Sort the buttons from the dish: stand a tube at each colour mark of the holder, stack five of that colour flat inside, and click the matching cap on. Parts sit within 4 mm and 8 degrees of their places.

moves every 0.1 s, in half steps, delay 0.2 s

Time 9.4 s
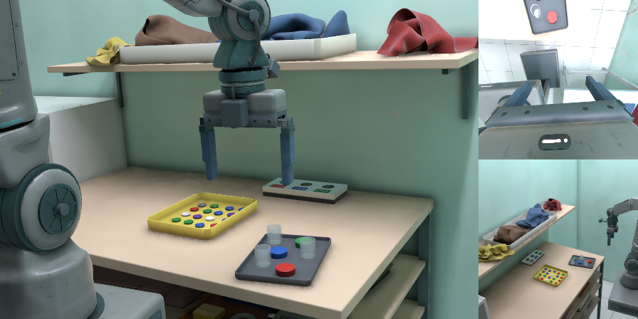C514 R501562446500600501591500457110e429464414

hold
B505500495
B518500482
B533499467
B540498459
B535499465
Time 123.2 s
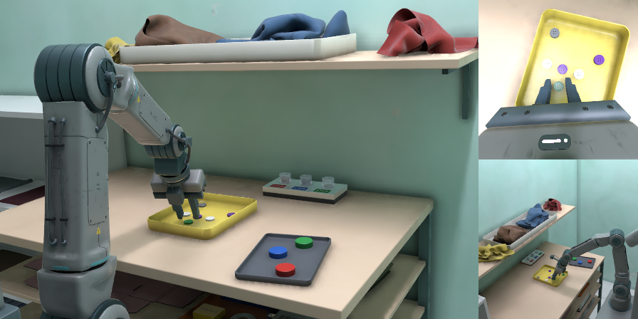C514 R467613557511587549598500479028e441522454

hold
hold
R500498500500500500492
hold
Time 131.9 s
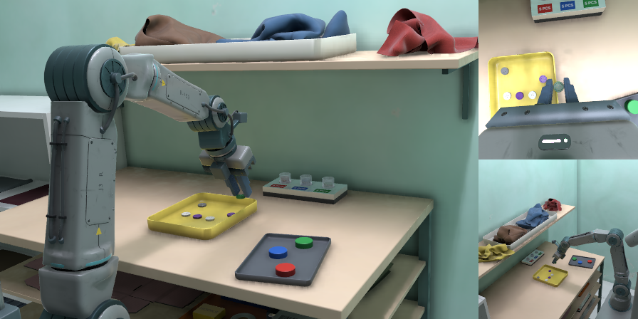C514 R503599557528587541583500445022e447524461

R590498564502504500500
R590500564
R590502564500502498500
R590504564500504498500
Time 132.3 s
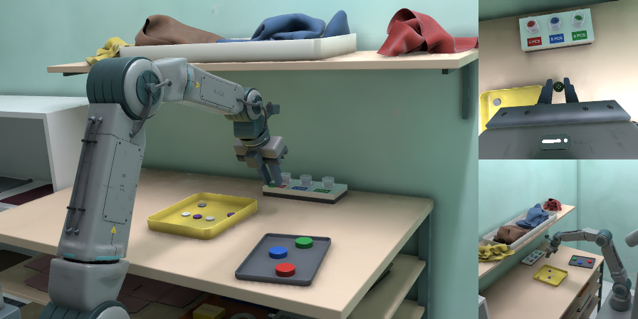C514 R522598570528587541582500443022e459532476

R590506564
R592508565502504500500
R591508562
R574512551502502498500
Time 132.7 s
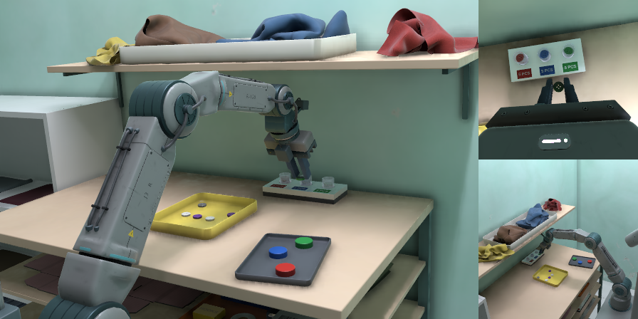C514 R540599583529587540581500441022e472546491

R554512538502502498500
R527510521
R511510508
hold
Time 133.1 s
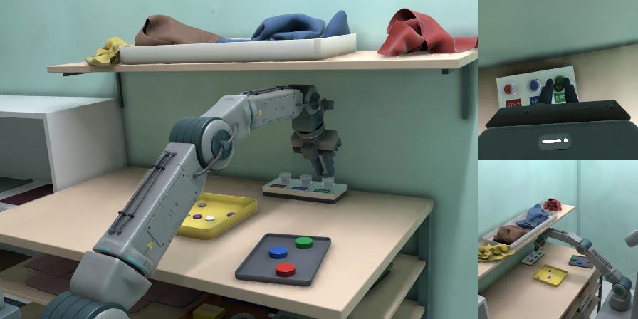C514 R554602592530587540580500440022e483562501

R500500500
hold
hold
R500500500500500500506
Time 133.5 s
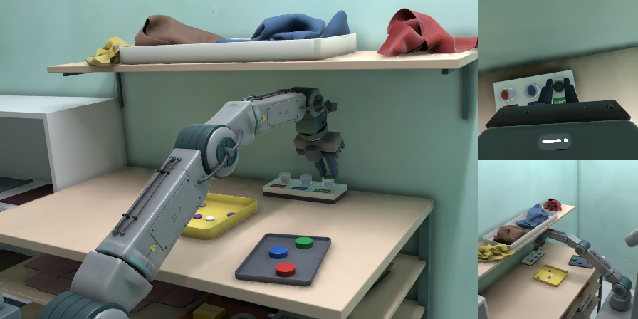C514 R555603592530587540580500440022e483562501

hold
hold
hold
R492492476500500500518
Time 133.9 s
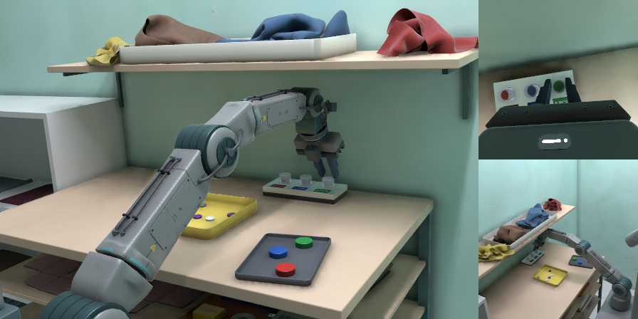C514 R555603593530587540580500440028e483562501

R483484448
R472480416
R467490399
R464498390
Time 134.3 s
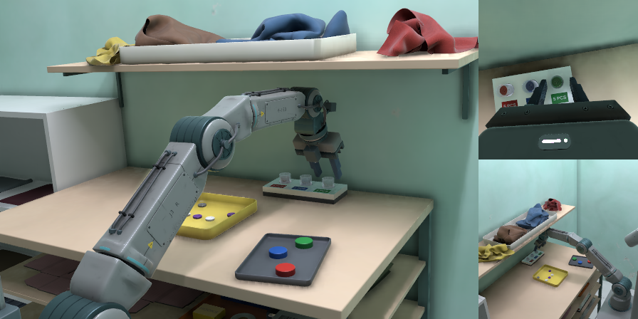C514 R552601586530586540580500440046e478550492

R463502388
R465508388
R465510388
R465512386
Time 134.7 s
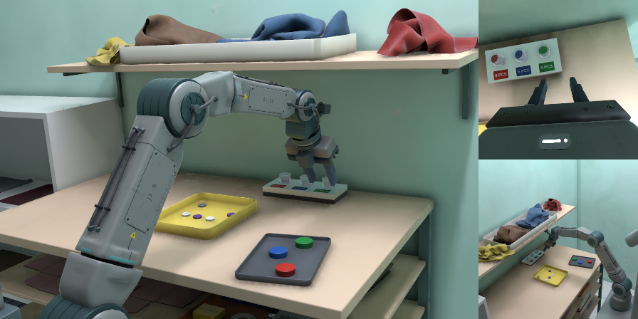C514 R545601564530586541580500440046e468534474

R465514388
R465516388
R465518388
R465520388
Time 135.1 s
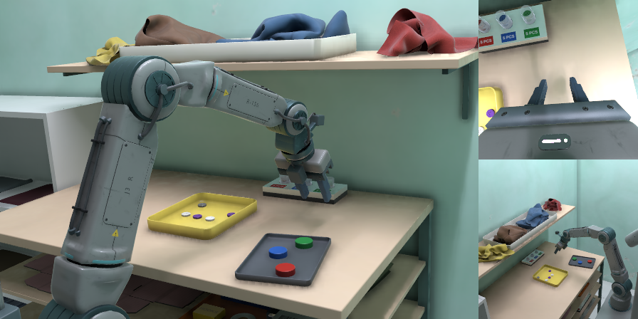C514 R538603541530586540580500440046e458525459

R466522393
R471526412
R479526435
R490518466
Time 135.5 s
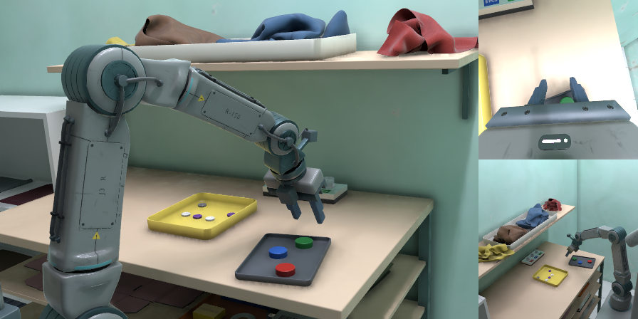C514 R531607519530586540580500440046e448521446

hold
hold
hold
R500508498
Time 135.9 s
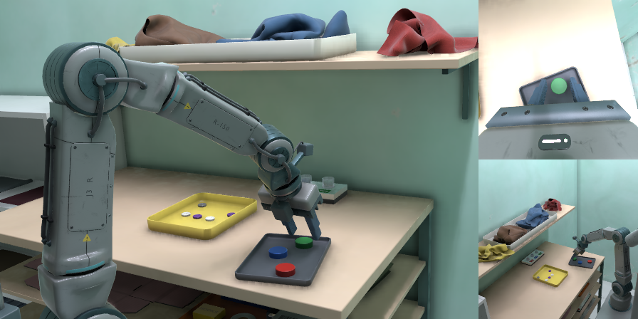C514 R529610513530586540580500440046e446521445

R498516498
R498518498
R500514500
R500508500
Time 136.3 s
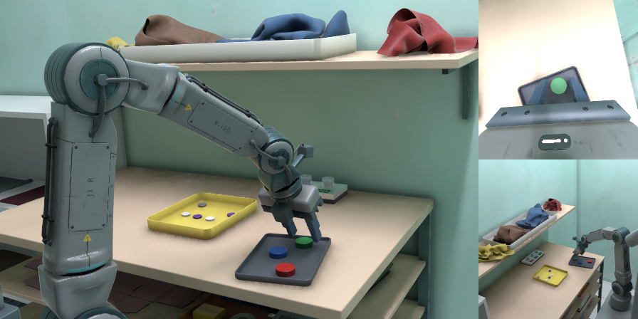C514 R529612512530587540580500440046e447521445

R500504500
hold
hold
R500500500500500500487
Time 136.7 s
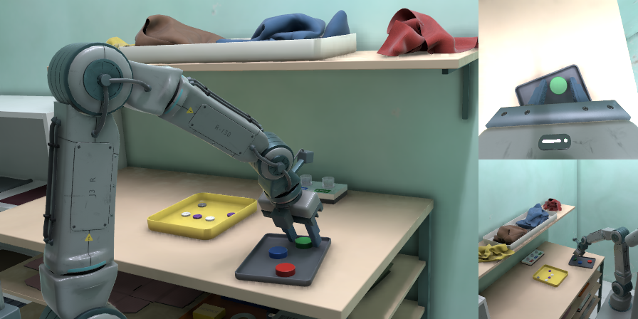C514 R529614512530587540580500440046e447521446

hold
hold
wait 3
R502486502
R505472509
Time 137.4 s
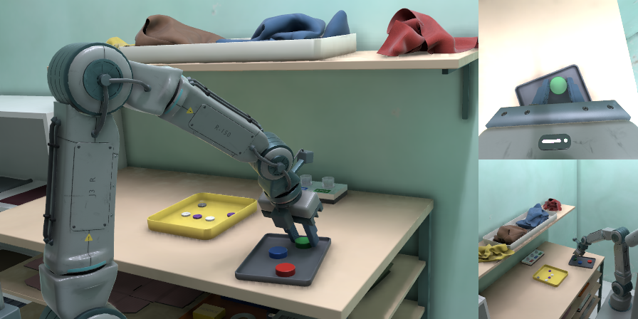C514 R529614512530587540580500440035e447521446

R509466530
R517470554
R526474582
R532476599
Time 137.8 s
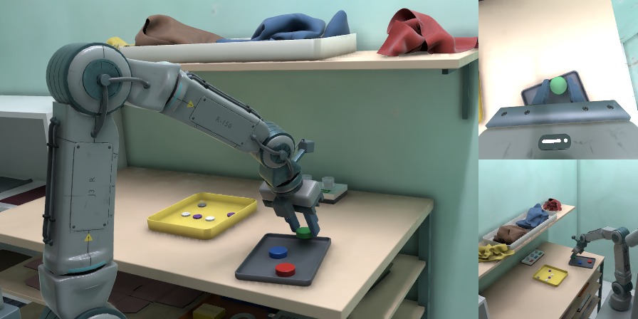C514 R531608518530587540580500440035e449521447

R533478611
R533480611
R534482609
R534484607
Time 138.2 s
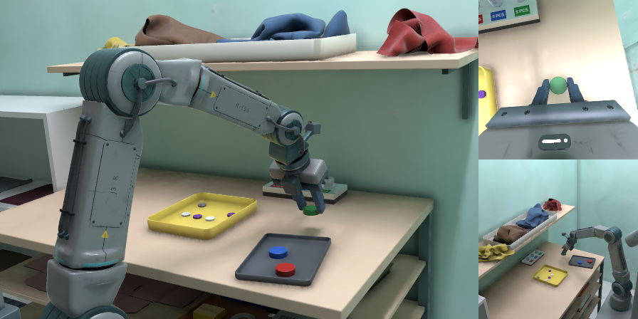C514 R537603539530587540580500440035e459525459

R534486609
R534488609
R534490609
R536492608
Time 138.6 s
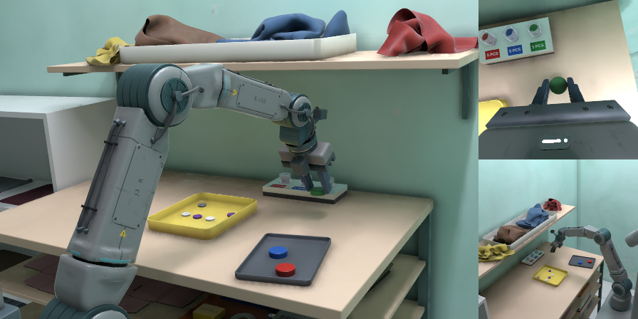C514 R544600561530587539580500440035e468534475

R536496608
R534500605
R529506588
R521510565
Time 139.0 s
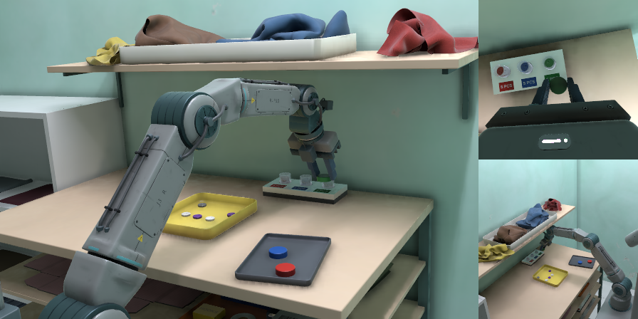C514 R551600583530587539580500440035e478550492

R512504535
hold
hold
hold
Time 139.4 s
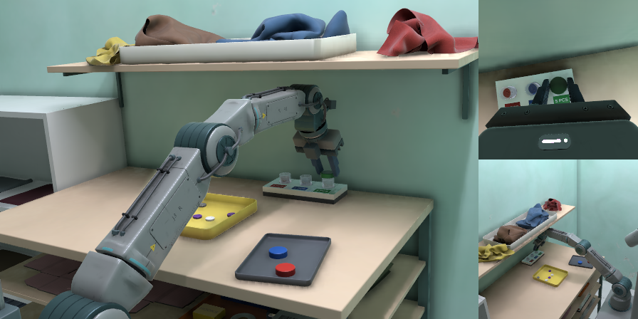C514 R554601592530587540580500440035e482562500

R500500500
hold
R500504500
R500512500
R500516500
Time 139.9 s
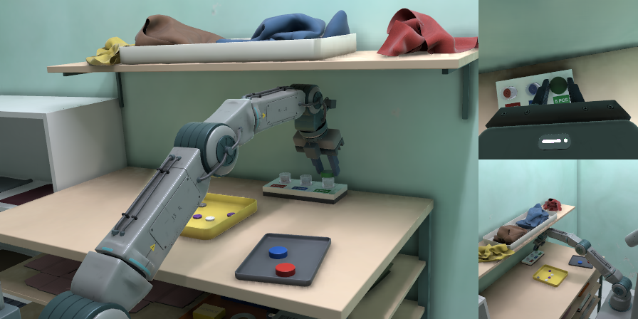C514 R554601592530587540580500440035e482561500

R500514500
R500510500
hold
hold
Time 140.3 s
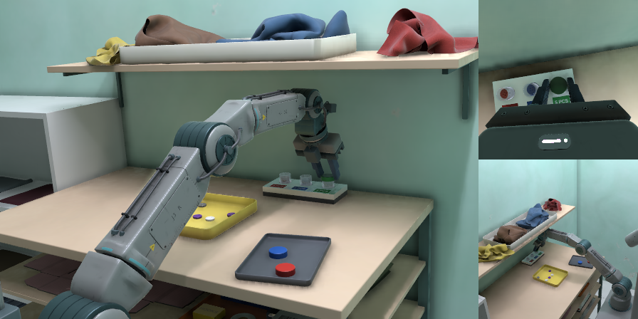C514 R554604592530587540580500440035e482561500

hold
R500500500500500500508
hold
hold
hold
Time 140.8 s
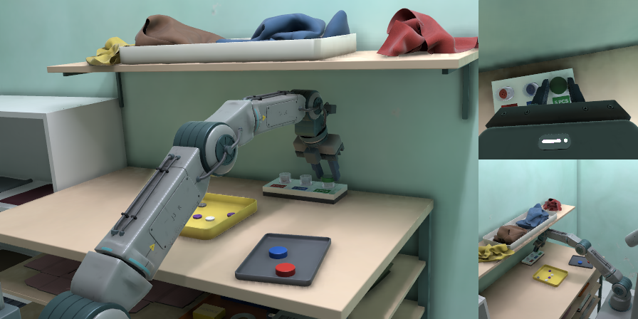C514 R554604592530587540580500440043e482561500

R502492500
R504480503
R504478503
R502486502
hold
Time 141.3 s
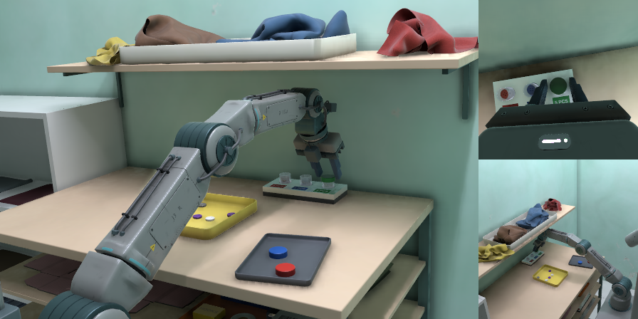C514 R555602592530587540580500440043e483562501

hold
hold
R500500500500500500470
hold
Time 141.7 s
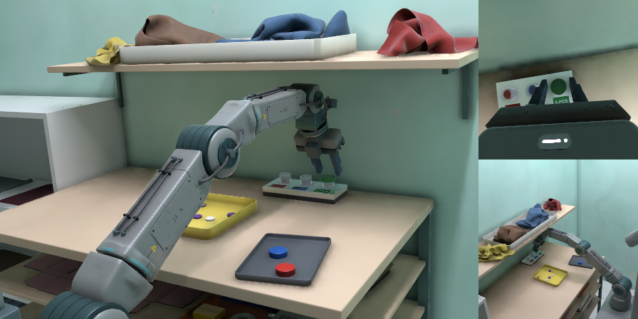C514 R555601592530587540580500440043e483563501

hold
hold
R500502500
R498508500
R498514500
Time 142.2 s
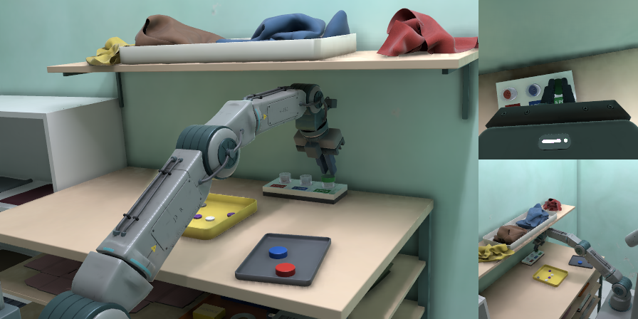C514 R555601592530587540580500440013e483563501

R500518500
R500526500
R500536500
R500540500
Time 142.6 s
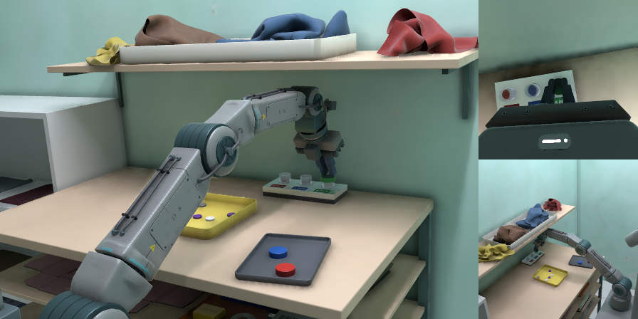C514 R554602592531586541580500440013e482561500

hold
hold
R500510500
R500488500
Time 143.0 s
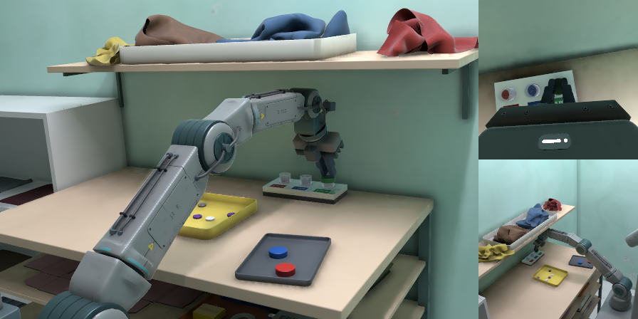C514 R554602592532585542580500440013e482560499

R502482500
hold
hold
hold
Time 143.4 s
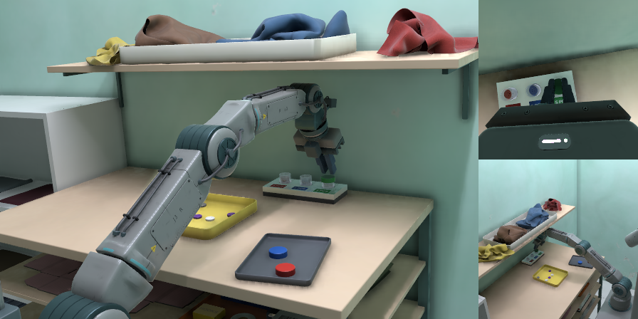C514 R555600592530586540580500440013e483563501

R489500480500502500532
R479502456
R468498427500504500500
R463502410500504500500
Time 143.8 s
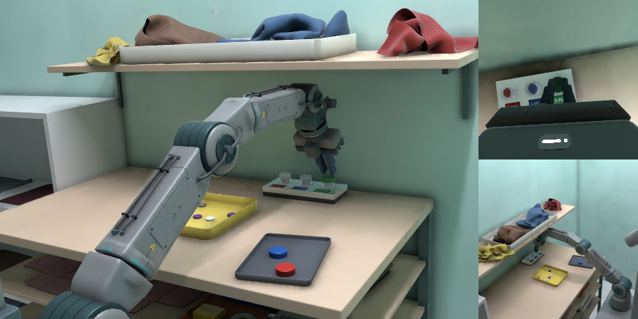C514 R553600588531587540579500439045e480556497

R456504401500506500500
R454504401
R456506401498506502500
R458506401498506502500
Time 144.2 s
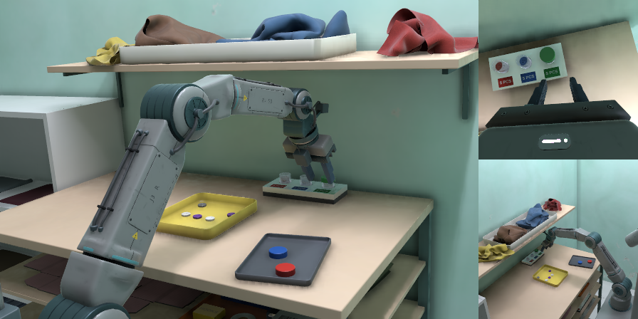C514 R544601570532586539577500436045e469538481

R458506401498506500500
R458506401498504500500
R458506401498506500500
R458508401500506502500
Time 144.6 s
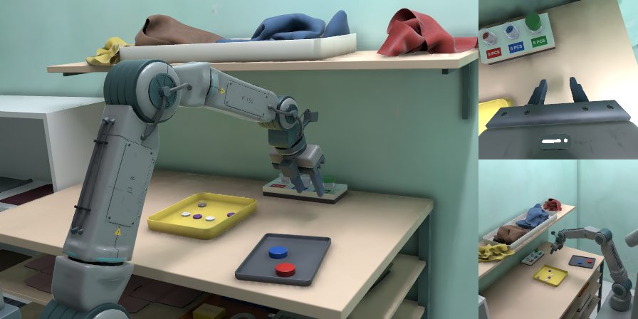C514 R536602550534586538575500434045e459527466

R458510403500506502500
R458510401
R458510401498504500500
R458512401498506500500
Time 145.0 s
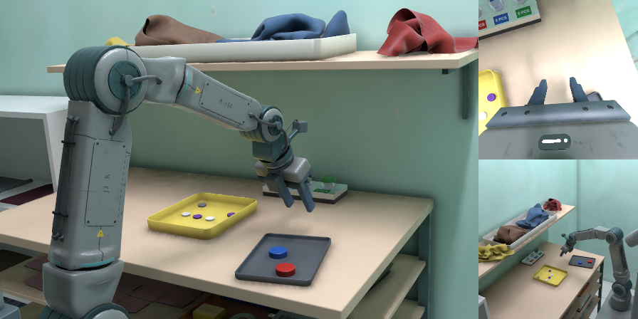C514 R527604530535586537572500431045e448522451

R458516401498506500500
R460520406500506502500
R467524423
R475526443500504502500
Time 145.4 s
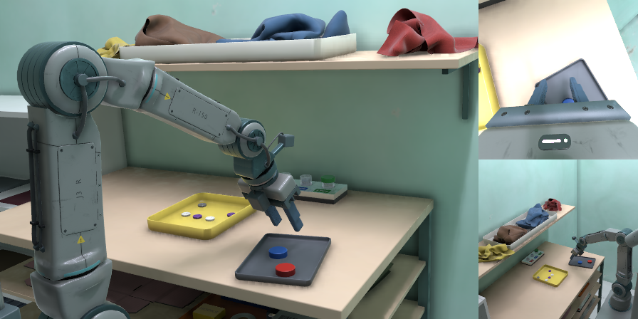C514 R518607510536586535569500428045e437520437

R487518469498502500500
hold
R500502500
hold
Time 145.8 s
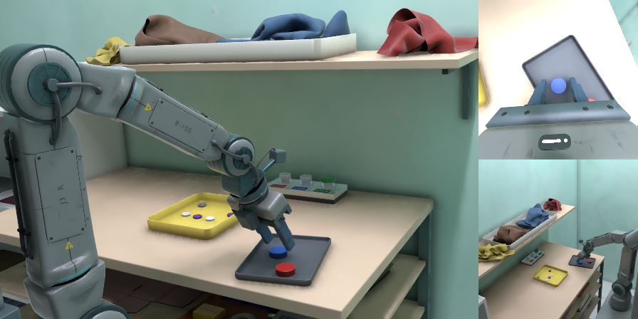C514 R515610502537586534568500427045e433520432

hold
R500508502
R500516502
R500518500
R500514500
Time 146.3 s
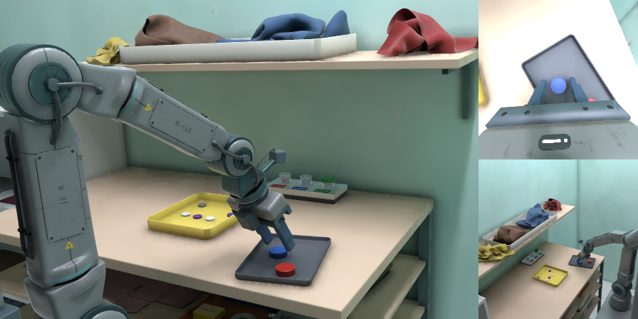C514 R515611502537587534568500427045e434520433

R500508500
hold
hold
hold
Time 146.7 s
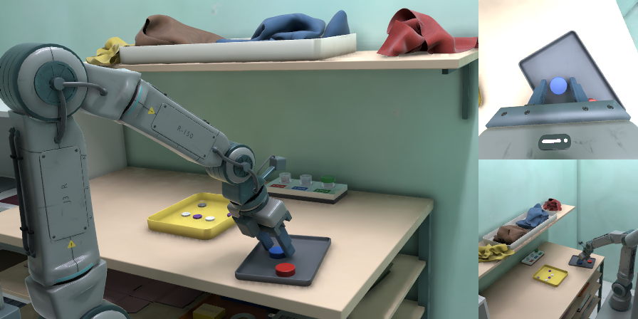C514 R515614502537587534568500427045e435520434

R500500500500500500488
hold
hold
hold
hold
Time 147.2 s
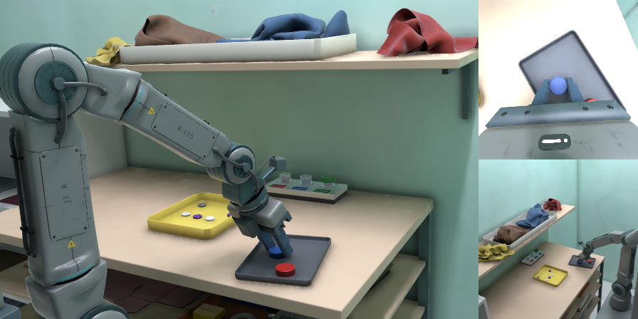C514 R515614502537587534568500427035e435520434

hold
R504474515
R510448534500498500500
R517440564500494500500
R523454587500492500500
R527466604500492500500
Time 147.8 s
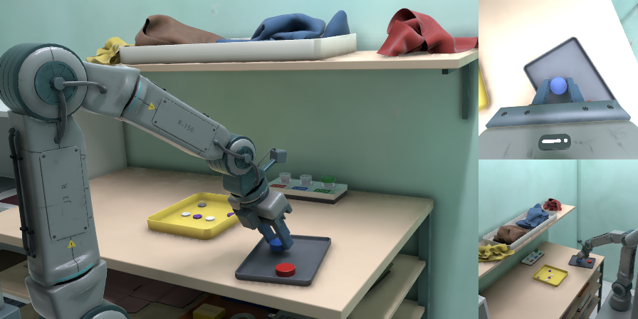C514 R516607507536587534569500428035e436520435

R528472608500492500500
R528480610502492500500
R528486610502492500500
R528490610500492500500
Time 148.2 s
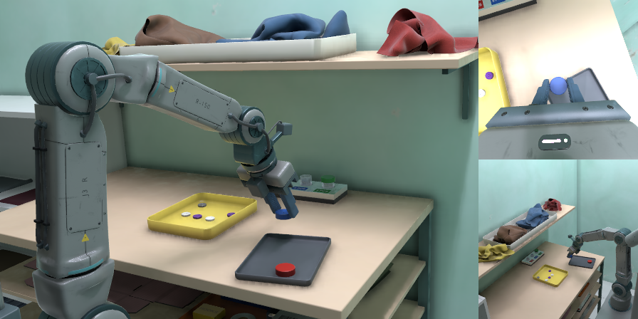C514 R522600527534587536573500432035e446521449

R529492611500492498500
R529496611502492498500
R528498610502490500500
R528500608502490500500
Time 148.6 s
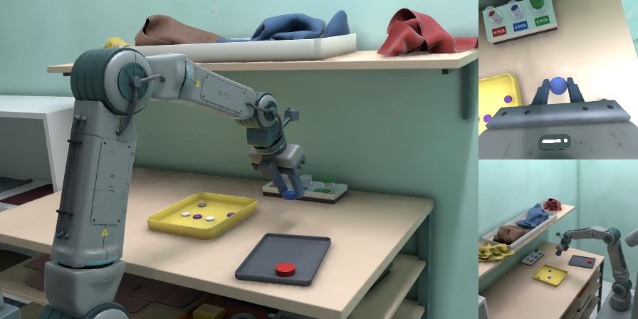C514 R528598550532587538577499436035e456526465

R530502609500492500500
R528504608500492500500
R528506610502492500500
R529506611502492498500
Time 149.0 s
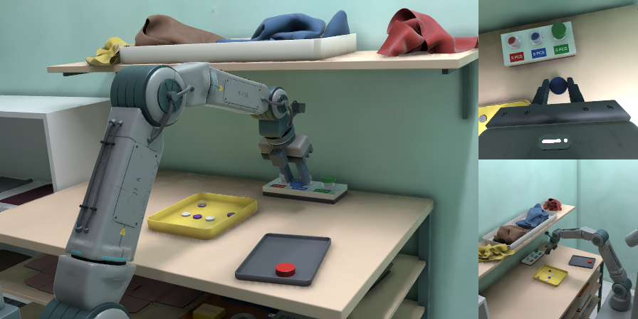C514 R534598572529587540580500441035e466537481

R530506607502492498500
R525510590502492498500
R519510564
R508504534
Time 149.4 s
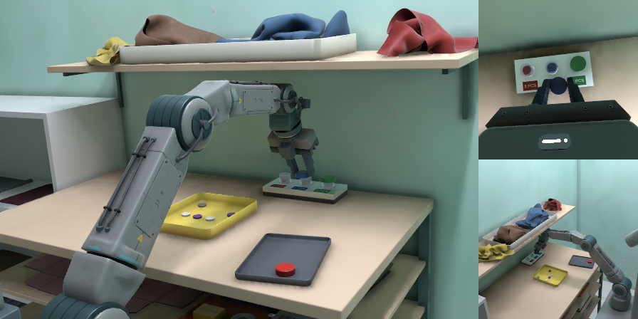C514 R539600594527587541584500446035e476554499

R502500513
hold
R502498500500500500500
hold
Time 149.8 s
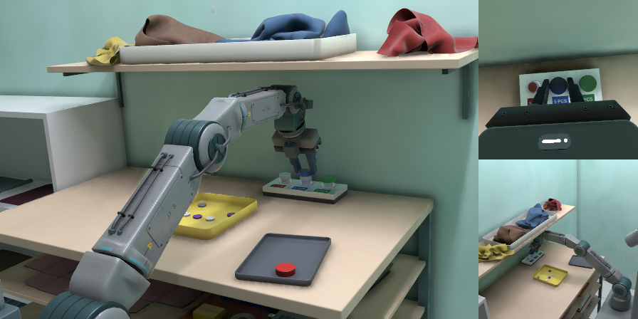C514 R541601600527586542585500447035e477560502

hold
R500506500
R500514500
R500518500
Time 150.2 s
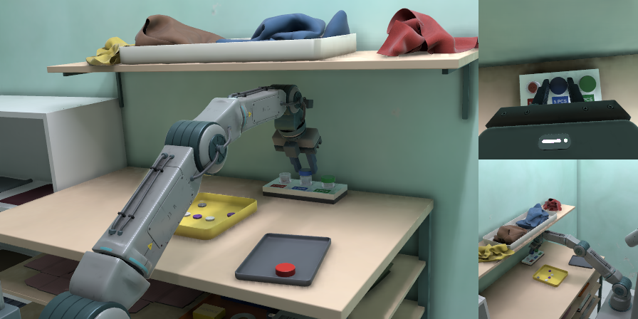C514 R541601601527587542585500447035e478561503

R498512498
R500506500
R500502500
hold
